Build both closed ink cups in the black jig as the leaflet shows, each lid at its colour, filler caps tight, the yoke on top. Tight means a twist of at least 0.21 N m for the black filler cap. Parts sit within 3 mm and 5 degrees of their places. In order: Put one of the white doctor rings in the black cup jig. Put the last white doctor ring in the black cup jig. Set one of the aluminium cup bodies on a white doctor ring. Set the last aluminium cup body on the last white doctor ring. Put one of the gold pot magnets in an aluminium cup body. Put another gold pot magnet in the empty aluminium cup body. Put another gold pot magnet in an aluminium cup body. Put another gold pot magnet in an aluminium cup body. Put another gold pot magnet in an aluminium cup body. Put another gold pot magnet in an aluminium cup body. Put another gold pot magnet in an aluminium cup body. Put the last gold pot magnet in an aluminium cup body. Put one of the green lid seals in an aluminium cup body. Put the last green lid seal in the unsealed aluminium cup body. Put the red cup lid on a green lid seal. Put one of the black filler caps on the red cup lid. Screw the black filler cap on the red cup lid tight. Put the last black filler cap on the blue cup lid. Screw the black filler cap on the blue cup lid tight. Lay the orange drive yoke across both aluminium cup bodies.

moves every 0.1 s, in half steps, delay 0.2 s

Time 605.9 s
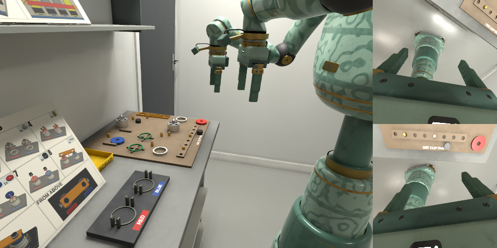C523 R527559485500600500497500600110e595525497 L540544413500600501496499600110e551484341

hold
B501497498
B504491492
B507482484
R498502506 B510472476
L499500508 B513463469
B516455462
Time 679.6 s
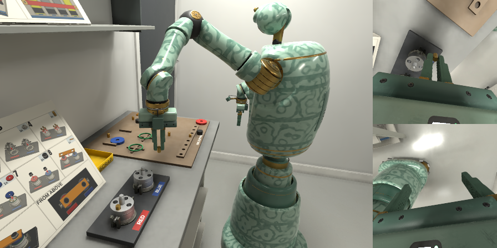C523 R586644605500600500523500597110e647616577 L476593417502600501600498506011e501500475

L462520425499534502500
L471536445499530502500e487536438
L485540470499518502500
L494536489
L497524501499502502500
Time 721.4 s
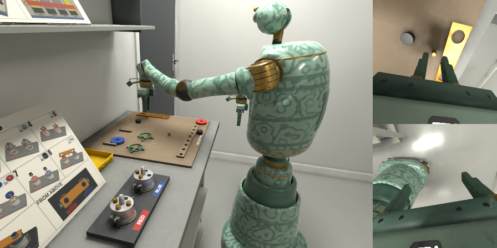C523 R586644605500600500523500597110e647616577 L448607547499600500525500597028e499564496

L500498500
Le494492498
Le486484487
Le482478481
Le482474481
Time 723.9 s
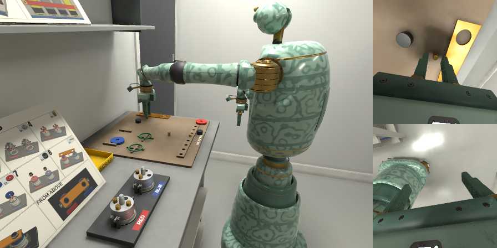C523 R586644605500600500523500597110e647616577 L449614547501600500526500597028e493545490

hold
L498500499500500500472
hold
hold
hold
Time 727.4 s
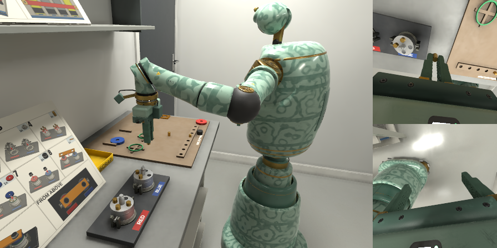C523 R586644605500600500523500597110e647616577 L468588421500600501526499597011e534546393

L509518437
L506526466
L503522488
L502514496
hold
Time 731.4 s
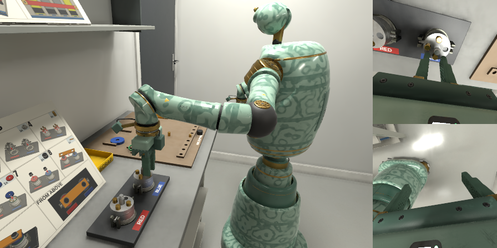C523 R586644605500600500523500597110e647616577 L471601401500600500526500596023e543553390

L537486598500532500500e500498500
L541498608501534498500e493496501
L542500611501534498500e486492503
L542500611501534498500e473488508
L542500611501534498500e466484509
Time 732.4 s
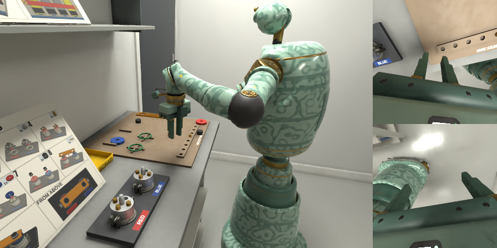C523 R586644605500600500523500597110e647616577 L489595450499600499571501570028e534547393

L541504608503534499500
L541512608503534499500
L539526603503534499500e416458586
L531542580503530499500
L521552554503524499500
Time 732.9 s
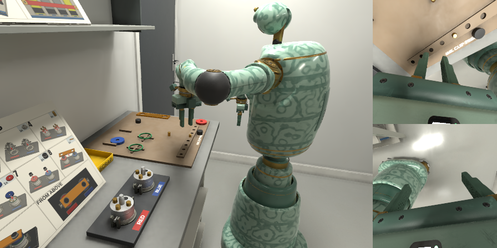C523 R586644605500600500523500597110e647616577 L500596478500600499589501545028e512537407

L512548529503516499500
L504536510502510501500
L502520501
hold
hold
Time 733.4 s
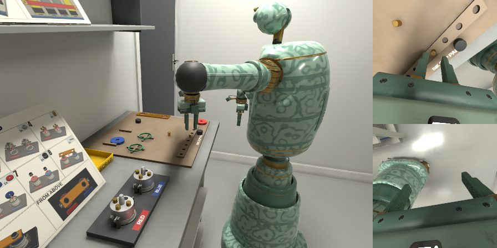C523 R586644605500600500523500597110e647616577 L505607491500600499596500527028e501535421

hold
L496512500
L493526501
L496530500
L498524499
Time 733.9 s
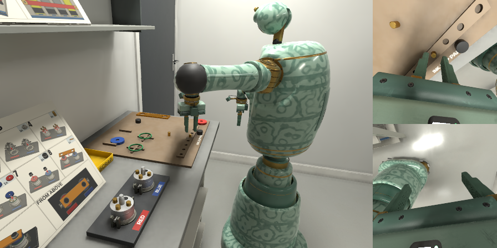C523 R586644605500600500523500597110e647616577 L504610491500600500596500527028e501536421

L500514500
hold
hold
hold
L501500498500500500472
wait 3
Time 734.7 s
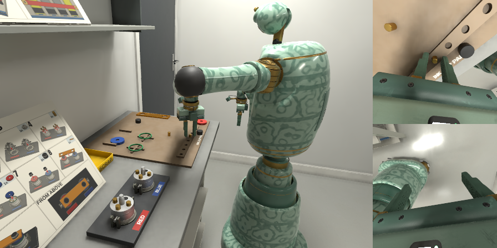C523 R586644605500600500523500597110e647616577 L504615491500600500596500527028e500538422

hold
hold
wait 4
L500482500
L499462497500502500500
L494444484500506500500
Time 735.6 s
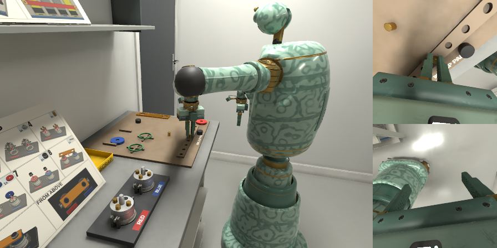C523 R586644605500600500523500597110e647616577 L504615491500600500596500527011e500538421

L486436466500510500500
L475440440500514500500
L467450419500516500500
L462466406500516500500
L458478400498518499500
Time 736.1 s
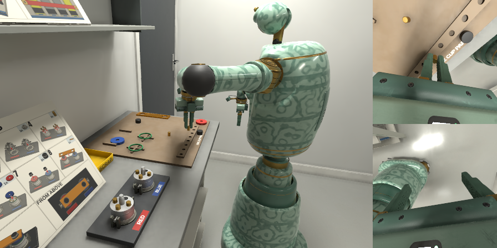C523 R586644605500600500523500597110e647616577 L501601484500600501598500520011e508536412

L456488397498518499500
L456492397498516499500
L456494397497516501500e561532467
L455494396497516501500e552532474
L455494396497516501500
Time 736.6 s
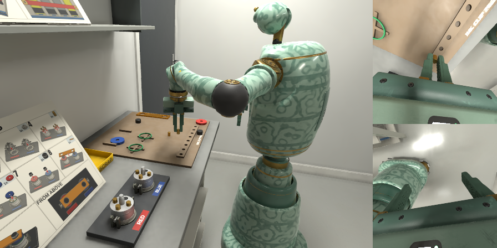C523 R586644605500600500523500597110e647616577 L490595459501600501600499505011e527543396

L455494396497516501500
L455494394497518501500
L457492395499518502500e517518496
L457494395497516501500
L456498397497516501500
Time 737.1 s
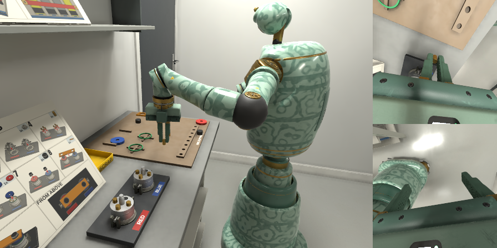C523 R586644605500600500523500597110e647616577 L478593432500600501600500490011e538549391

L462510410497516501500
L469524429497512501500
L483532458497508501500e497512503
L494534482
L500526496
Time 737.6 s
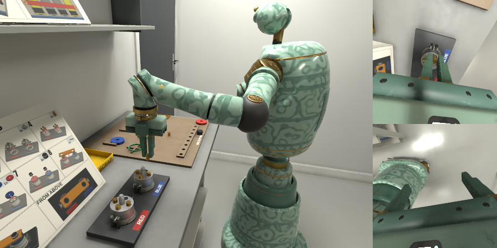C523 R586644605500600500523500597110e647616577 L468595409500600500597500477011e538551391

L501516498
hold
hold
hold
L502500501
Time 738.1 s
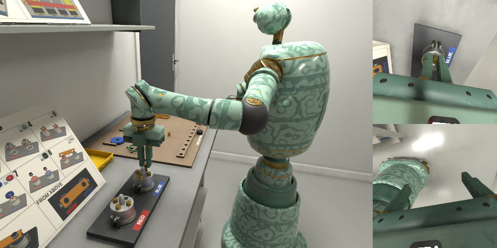C523 R586644605500600500523500597110e647616578 L467600407500600500597500475011e538553391

L501502503
L501506503
L500510500
L501510498
L500510500
L500512500
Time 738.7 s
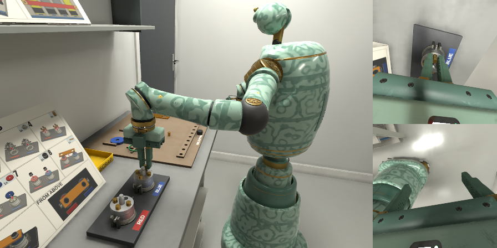C523 R586644605500600500523500597110e647616578 L468602407500600499597500475011e538553391

L500512500
L502508501
L502504501
hold
hold
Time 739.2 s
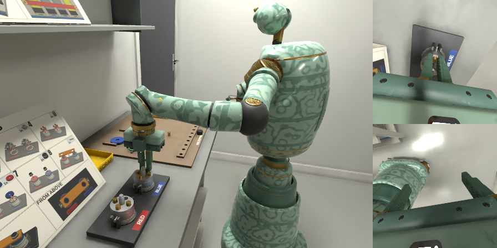C523 R586644605500600500523500597110e647616578 L468604407500600499597500475011e539553391

L500504500501500498512
hold
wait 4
L501484498
L501466503
L504452521
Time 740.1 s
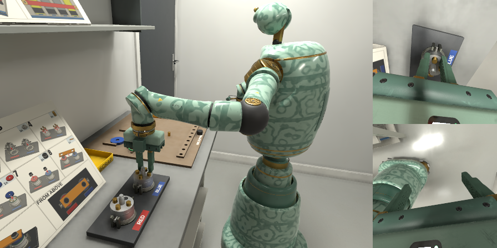C523 R586644605500600500523500597110e647616578 L468605407500600499597500475022e538553391

L508452547500500500505
L511466576e485488505
Re499498497 L514484597e479490509
L515496608
L517498609
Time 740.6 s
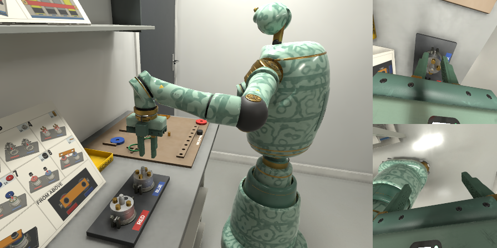C523 R586644605500600500523500597110e647616578 L469595416500600499597500475028e537550392

L519500610
L518500612
L518500612
L517500609
L517500609
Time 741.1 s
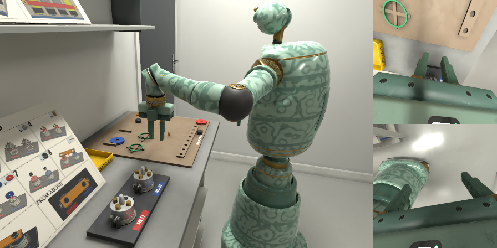C523 R586644605500600500523500597110e647616577 L473595444500600499597500475028e527544396

L516500611
L516502611e435458562
Re500500500 L516506611e436456571
L516514607
L515526599
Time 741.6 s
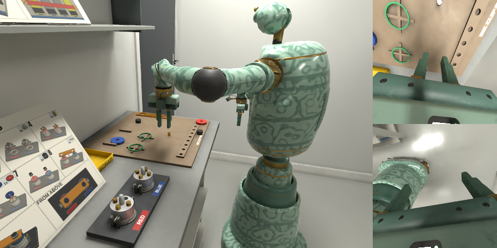C523 R586644605500600500523500597110e647616577 L477595470500600499597500475028e511535409

L511540578
L507552551
L503548525
L501534509
L500518500
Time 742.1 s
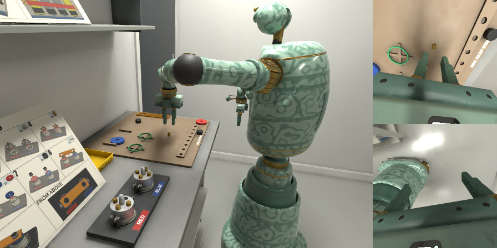C523 R586644605500600500523500597110e647616577 L481603494500600499597499475028e498531426

hold
hold
hold
L499512502
L497524503
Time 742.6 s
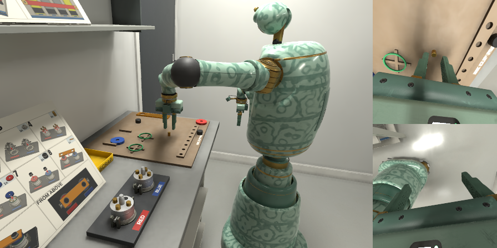C523 R586644605500600500523500597110e647616577 L481608496500600500597500475028e497533428

L497528503
L499524502
L502514501
L503506499
hold
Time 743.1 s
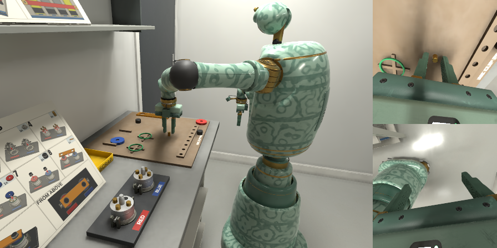C523 R586644605500600500523500597110e647616577 L480613496500600500597500475028e496535429

hold
L500500500500500500472
hold
hold
hold
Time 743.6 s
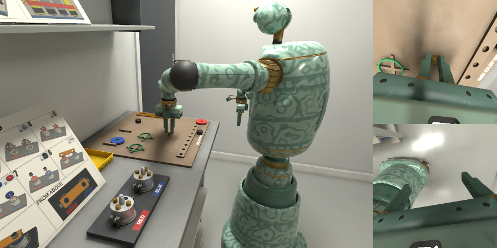C523 R586644605500600500523500597110e647616577 L480614496500600500597500475011e496536429

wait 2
L500482500
L499462497
L499440487
L497428471
L491428444
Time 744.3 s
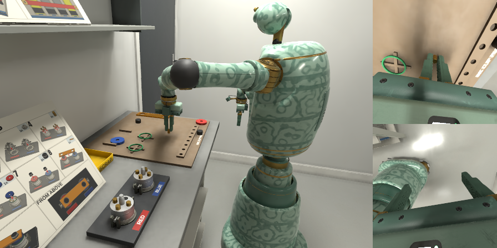C523 R586644605500600500523500597110e647616577 L480610496500600500597500475011e497534428

L488438421
L486456403
L483468395
L483480391
L483486391
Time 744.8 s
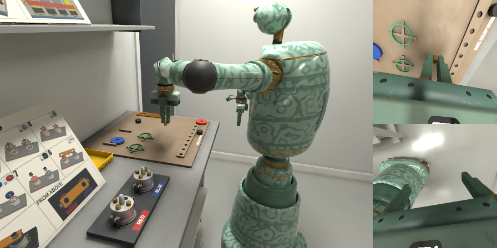C523 R586644605500600500523500597110e647616577 L477594477500600501597500475011e507533413

L481492390
L481494390
L482496388
L482496388500500500500e551534472
Re500500500 L482496388e542534477
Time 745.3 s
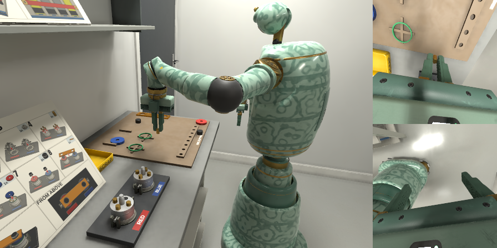C523 R586644605500600500523500597110e647616577 L472591449500600501597500475011e522541399

L482498388e536528482
L482496388e529522488
L482498388
L482496388
L482496388
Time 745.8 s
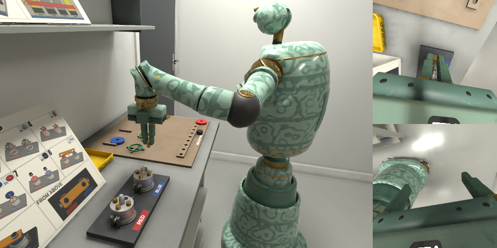C523 R586644605500600500523500597110e647616577 L467590421500600501597500475011e533548393

L482496388
L480496387e491502505
L480500387
L482508393
L486528409
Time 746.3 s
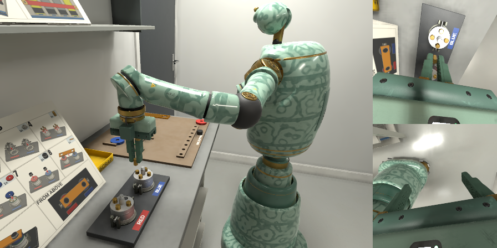C523 R586644605500600500523500597110e647616577 L463589392501600502597500475011e534549393

L491544433
L494546463
L497538486
L502526496
L503516499499500502500
